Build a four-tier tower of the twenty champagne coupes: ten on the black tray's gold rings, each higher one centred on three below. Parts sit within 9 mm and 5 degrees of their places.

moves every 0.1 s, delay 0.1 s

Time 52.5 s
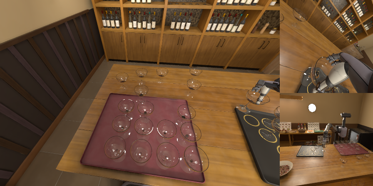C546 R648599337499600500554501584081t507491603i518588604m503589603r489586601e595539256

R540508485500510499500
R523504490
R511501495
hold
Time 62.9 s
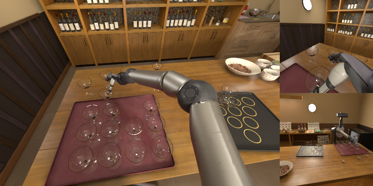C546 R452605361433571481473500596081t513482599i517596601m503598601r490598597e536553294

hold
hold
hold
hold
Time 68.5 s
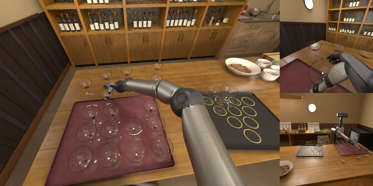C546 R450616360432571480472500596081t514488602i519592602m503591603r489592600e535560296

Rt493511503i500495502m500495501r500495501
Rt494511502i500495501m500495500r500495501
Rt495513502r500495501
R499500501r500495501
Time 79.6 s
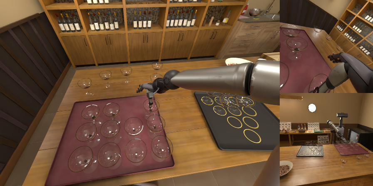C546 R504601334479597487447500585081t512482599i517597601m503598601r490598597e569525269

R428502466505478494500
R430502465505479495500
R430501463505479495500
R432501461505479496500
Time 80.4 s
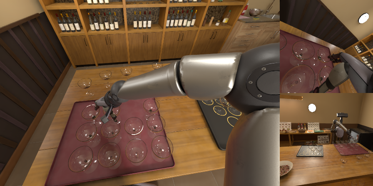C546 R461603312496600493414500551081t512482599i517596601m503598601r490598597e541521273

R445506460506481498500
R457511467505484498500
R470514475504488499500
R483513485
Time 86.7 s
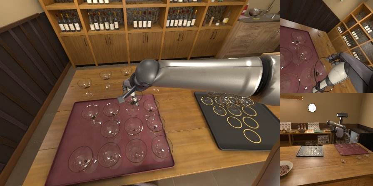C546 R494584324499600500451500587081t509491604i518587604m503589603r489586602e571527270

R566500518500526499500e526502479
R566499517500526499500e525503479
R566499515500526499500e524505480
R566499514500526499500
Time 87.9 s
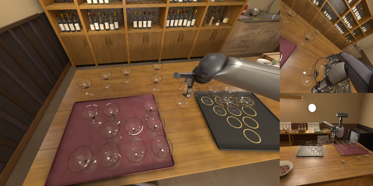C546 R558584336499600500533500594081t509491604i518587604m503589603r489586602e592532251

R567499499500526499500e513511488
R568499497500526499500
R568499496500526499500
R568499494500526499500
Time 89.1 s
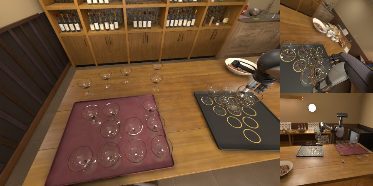C546 R625584329500600500594500534081t509491604i518587604m503589603r489586602e601541245

R539515487500516499500
R527530490499511499500
R518542493500508500500
R512544495500506500500
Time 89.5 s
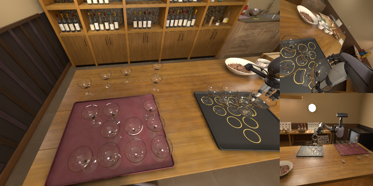C546 R635590326500600500598500520081t509491604i518587604m503589603r489586602e601543245

R508537497
R504524497
R501511498
hold
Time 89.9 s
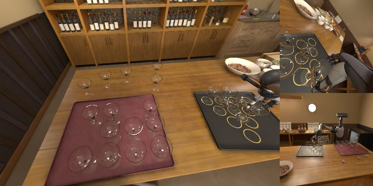C546 R638602325500600500599500516081t509491604i518587604m503589603r489586602e603547246

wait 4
R498498500
hold
hold
R497505501499500499500e501504503
R497513501
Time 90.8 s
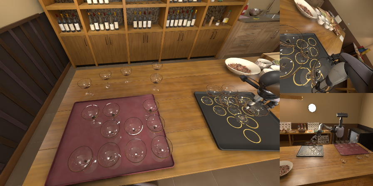C546 R638602325500600500599500516081t509491604i518587604m503589603r489586602e603547246

R497521502
R498524504499500500500
R498524505
R498522505
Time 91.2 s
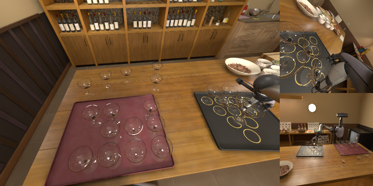C546 R638608326500600499599500516081t509491604i518587604m503589603r489586602e603549248

R498519504
R499515503
R499510502
R499506501
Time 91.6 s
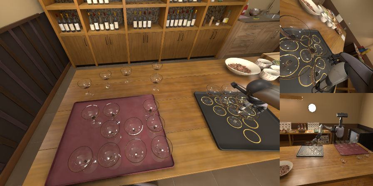C546 R638614327500600498599500516081t509491604i518587604m503589603r489586602e602550251

hold
hold
hold
Rt499509502m500496500r501497501
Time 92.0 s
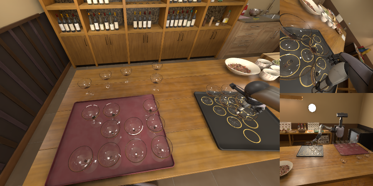C546 R638616328500600499599500516081t509491603i518588604m503590603r489586602e602550252

R499500500t500503501i500499500m500499500r500499500
R499499500t500499500i500501500m500501500r500501500
R500498500t500498500i500502500m500502499r500502500
R500497500t500498499i500503499m500504498r500503500
R500495500t500496498i500504499m500505497r500504500
R498489500t502491495i500509495m500509496r500510496
R495482501t503493496i500509494r501509496
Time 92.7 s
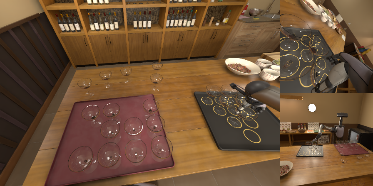C546 R638616328500600499599500516081t509488602i518590604m503593601r488589602e602550252

R485478503500498500500i500507496m500503500
R474477505500495500500t505499500i500502498m501499502e498492495
R457480508500489500500t505499500e499492492
R443484510500483500500t501500500
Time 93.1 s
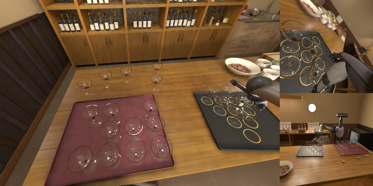C546 R635610329500600499598500518081t512482599i518598600m503599599r489598598e602548251

R432489510500478500500
R427493510500475500500
R425496507500474500500t499500500e496491498
R424498506500474500500e496492500
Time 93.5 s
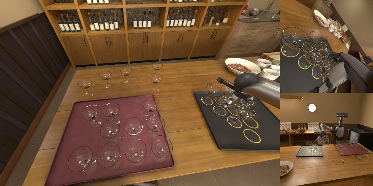C546 R613606332501600499591499541081t513482599i518597600m504597601r489598598e600544249

R423498503500474501500
R423498501500474501500
R423498498500474501500
R423499496500474501500e490490508
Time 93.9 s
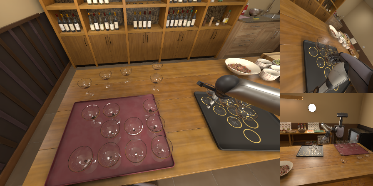C546 R590605334501600499576500565081t513482599i518597600m504597601r489598598e598540251

R424499494500474501500e490491509
R424499492500474501500e488491511
R425499490500474500500e486489513
R424499488500474500500
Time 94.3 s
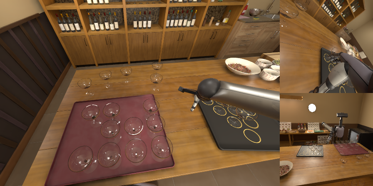C546 R569605332501600500558500581081t513482599i518597600m504597601r489598598e595538253

R425499485500474500500
R425499483500474501500
R426499481500474501500e479489517
R426499479500474501500e478490518
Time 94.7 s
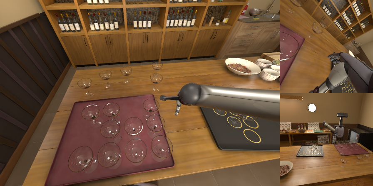C546 R543605328501600500530499596081t513482599i518597600m504597601r489598598e588532259

R427499477500474501500
R427499475500474501500
R428499473500474501500
R429499471500474500500
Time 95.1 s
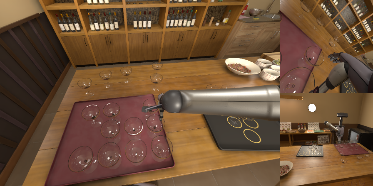C546 R523605322501600501505499600081t513482599i518597600m504597601r489598598e582530264

R430499469499474500500e467492518
R431499467499474500500e466494518
R432499465499474501500e465496518
R433499464500474501500e463495516
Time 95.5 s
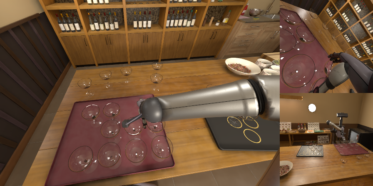C546 R499604311501600500474500597081t513482599i518597600m504597601r489598598e568526271

R434499461500474501500e461496515
R435500460500474501500
R436499458500474501500
R438499457500474501500
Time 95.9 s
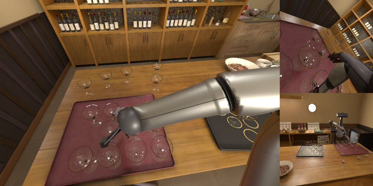C546 R478604300501600501448500585081t513482599i518597600m504597601r489598598e555525275

R439499454499474500500
R441501453499474500500e456504508
R444504452499474500500e455507508
R448508454500475501500e456509507
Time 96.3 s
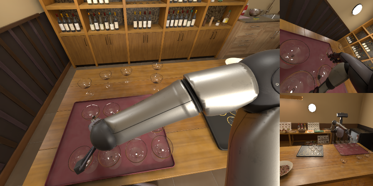C546 R462604287501600500429500570081t513482599i518597600m504597601r489598598e545524277

R457509461500480501500e462509505
R468508469500485501500
R481505481500491501500
R491502490
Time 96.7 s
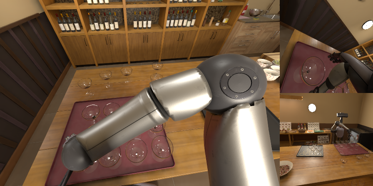C546 R447607274500600500414500551081t513482599i518597600m504597601r489598598e532527279

hold
hold
hold
hold
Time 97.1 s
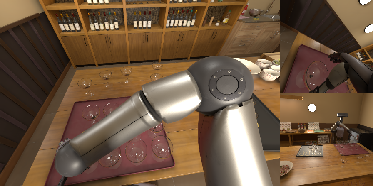C546 R445607272500600500412499548081t513482599i518597600m504597601r489598598e530528279

hold
R500501501
R501501501
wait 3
R500503499
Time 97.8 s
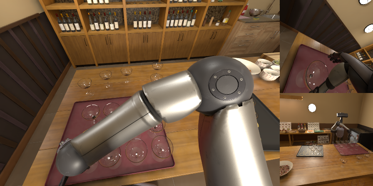C546 R445608272500600500412499548081t513482599i518597600m504597601r489598598e530528279

R500507499
R500515499
R500520499
R500521500
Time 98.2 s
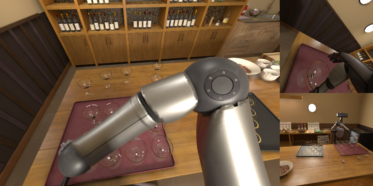C546 R445611272500600500412499548081t513482599i518597600m504597601r489598598e528529279

R500518500
R500511500
hold
hold
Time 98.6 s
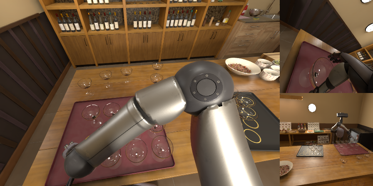C546 R445616272500600500412499548081t513482599i518597600m504597601r489598598e526531280

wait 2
Rt502501501i500497501m499495501r500495502
Rt502507503i500495502r499495502
Rt499506503m499495501r499495502
Rt496507503i500495502m500495501r499495502
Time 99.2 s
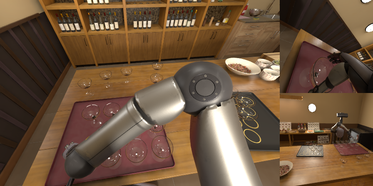C546 R445616272500600500412499548081t514485601i518594601m503593601r489594599e526531281

Rt494510503i500495502m500495501r500495502
Rt496510503i500495502m500495501r500495502
Rt497510503i500495502m500495501r500495501
Rt497510502i500495501m500495501r500495501
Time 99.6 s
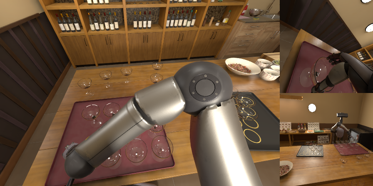C546 R445616272500600500412499548081t509492604i518589603m503589602r489589602e526531281

Rt497511502i500495501r500495501
Rt498513502i500495501r501495501
Rt500513502i500495501r501495501
hold
Ri500495501
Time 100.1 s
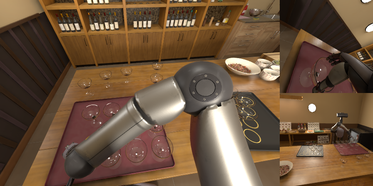C546 R445616272500600500412499548081t507493604i518586604m503588603r489587602e526531281

hold
R500496500
R500489500
R500476501500501500500
R502460502500504500500
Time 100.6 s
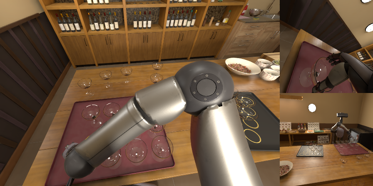C546 R445614272500600500412500548081t508493604i518586604m503588603r489586602e528530280

R504445504500507500500e523480487
R506434505500511500500e527479485
R508435507500512500500e527483487
R511443509500511500500
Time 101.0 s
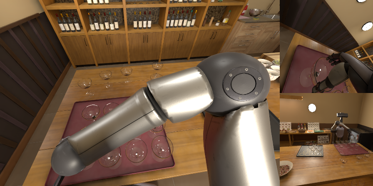C546 R446601273499600500415499553081t508493604i519586604m503588603r489586602e533525277

R516458515499510500500
R525473523499510500500
R536485533500511499500
R547493541500513499500e545505500
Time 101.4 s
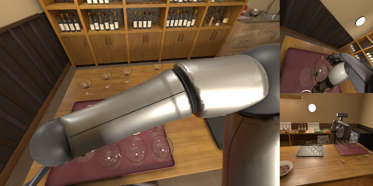C546 R450586277499600500422499563081t508493604i519586604m503588603r489586602e542521274

R554497546500514499500
R559499547500515500500
R561500546500515500500
R562500543500515500500e552514491
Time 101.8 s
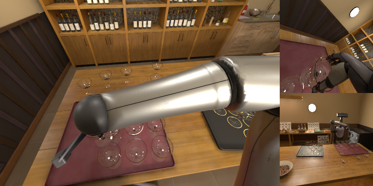C546 R466584291500600500432500574081t508493604i519586604m503588603r489586602e556523273

R563500541500515499500e550516489
R564499540500515499500e548517487
R565500539500515499500e546518484
R566499537500515499500e544518482
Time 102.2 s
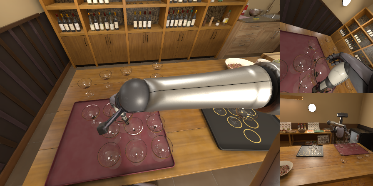C546 R486584304500600500445500584081t508493604i519586604m503588603r489586602e572528270

R567500534500515500500e541520480
R568499532501515500500e539520477
R569500530501515499500e536521477
R569499529501515499500e532521477
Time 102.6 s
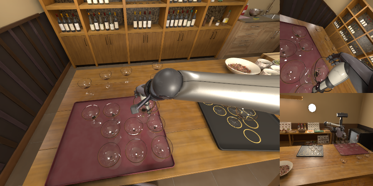C546 R510584317499600500461500592081t508493604i519586604m503588603r489586602e589536262

R570499527500516499500e529521477
R570499525500516499500e526521477
R572499523500516499500
R572499521500515500500
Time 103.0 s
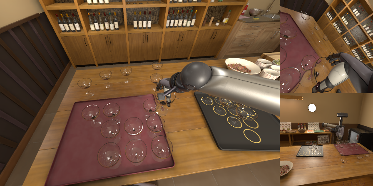C546 R529584325500600500475500597081t508493604i519586604m503588603r489586602e596541257

R573499519500515500500
R573499517500515500500
R573499514500515499500
R574499512500515499500e513519483
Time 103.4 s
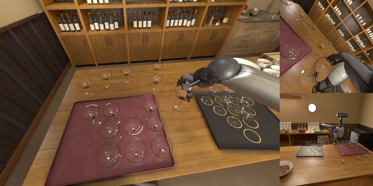C546 R552584331499600500492500600081t508493604i519586604m503588603r489586602e602547249

R574499510500515499500
R575499508500515499500
R575499506500515499500
R575499504500515499500
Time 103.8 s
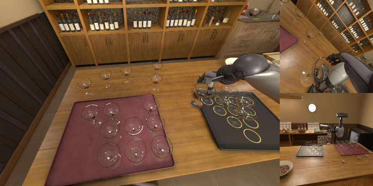C546 R579584335499600500510500600081t508493604i519586604m503588603r489586602e606553243

R575499502500515499500
R575499500500516499500
R575499497500516499500
R575499495500515500500
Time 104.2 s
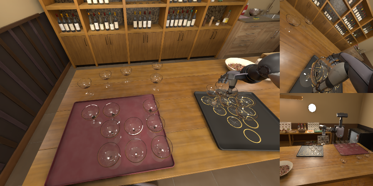C546 R603584336500600500526500597081t508493604i519586604m503588603r489586602e607556241

R575499493500515500500e502507498
R575499491500515499500e501505501
R574499488500515499500e501505504
R574498486500515499500
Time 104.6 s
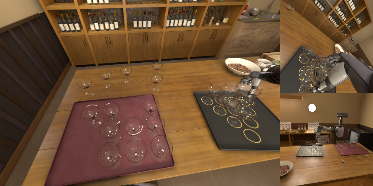C546 R627584334499600500542500591081t508493604i519586604m503588603r489586602e608557241

R572498484500515499500
R570499482500515499500
R562504482500514499500
R549510484500512499500
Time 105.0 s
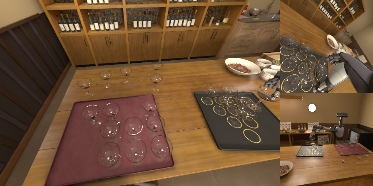C546 R650584329499600500556501583081t508493604i519586604m503588603r489586602e607557244

R534522489501510499500
R522536492500510499500
R513543495500510499500
R508542496500509499500
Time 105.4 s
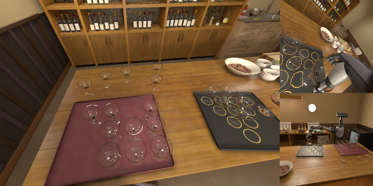C546 R661590326500600500564500577081t508493604i519586604m503588603r489586602e607559245

R504531497500507499500
R501517498
R499507499
hold
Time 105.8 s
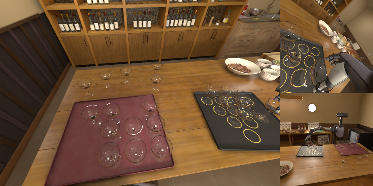C546 R663602325500600500570500571081t508493604i519586604m503588603r489586602e608562244

hold
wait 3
R498498499
R497497499
hold
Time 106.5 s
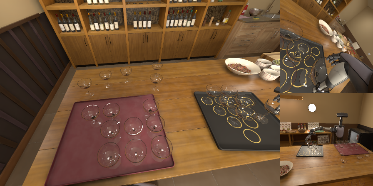C546 R663602325500600500571500571081t508493604i519586604m503588603r489586602e608562244

hold
hold
R496506499500500499500
R494514499500500498500
R493521499
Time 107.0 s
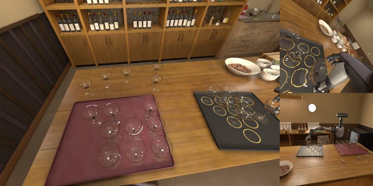C546 R663603325501600500571499571081t508493604i519586604m503588603r489586602e608562243

R494524500
R494524501
R494523502
R494519502
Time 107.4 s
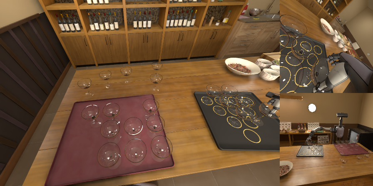C546 R661610325502600500571499571081t508493604i519586604m503588603r489586602e609564242

R495515502
R496510501
R497506501
hold
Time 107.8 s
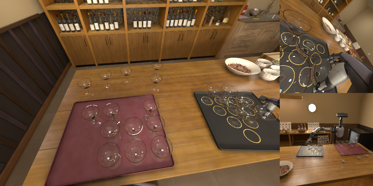C546 R660615326502600500571499571081t508493604i519586604m503588603r489586602e609565242

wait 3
Rt500506501i500498500m500498500r500498500
Rt501500500i500500501m500500501r500500501
R499499500t500499500i500502500m500502499r500502500
R500498500t500498500i500503500m500503498r500503500
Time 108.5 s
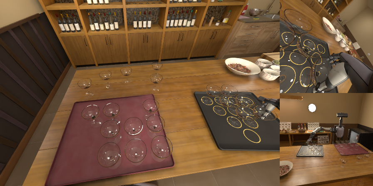C546 R660616326502600500571498571081t508492603i519587604m503589603r489587602e609565242

R500496500t500497499i500504499m500504497r500504499
R500494501t501494498i500508498m500510495r500508497
R498488501t502489494i499510495m500512494r501509496
R494482502t502490495i499507496m501509497r501507496
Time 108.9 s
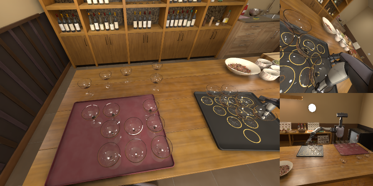C546 R660615326502600500571499571081t509485601i519595602m503598598r489595600e609565243

R485478506500498500500t502494497i499503498m501503500e500498498
R473477511500496500500t501499499m501498503
R457480518500492500500t502502500i500499500m500495504
R443484523500488500500
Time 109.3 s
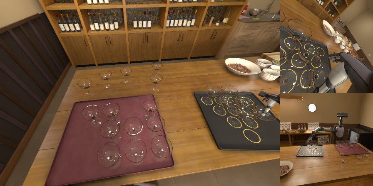C546 R656609329502600500569499572081t511480598i518598599m504601598r490598597e609564242

R433489526500485499500
R427493526500483500500
R425497524500483500500
R424498522500483501500
